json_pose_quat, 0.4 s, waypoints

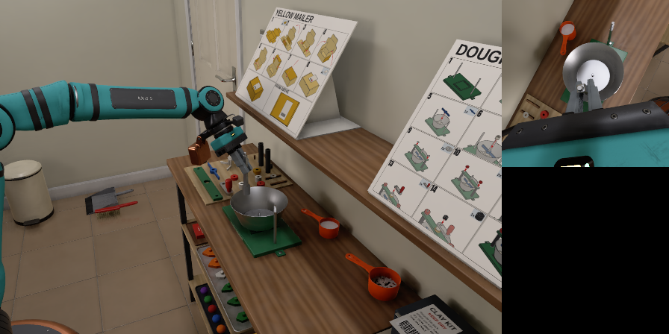R 823 130 181, 41 -41 -82, -71 -71 0, 10. Base. Camera 557 -900 722, 23 86 -45, 96 -27 -2
{"arm": {"position": [0.823, 0.130, 0.181], "rotation": [0.114, 0.880, -0.367, 0.278], "gripper": 0.010}, "base": [0.000, 0.000, 0.000]}

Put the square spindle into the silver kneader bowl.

{"arm": {"position": [0.848, 0.080, 0.141], "rotation": [0.147, 0.838, -0.455, 0.262], "gripper": 0.000}}
